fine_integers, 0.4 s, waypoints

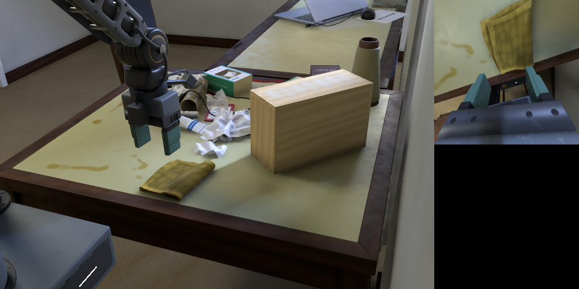R 152 407 830, 4 0 -100, 98 -18 4, 64. Camera 578 -276 1256, -35 80 -48, 92 38 -4
15215,40729,82969,23946,19895,466,6402

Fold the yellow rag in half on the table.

14792,37364,86303,24183,20084,84,8952
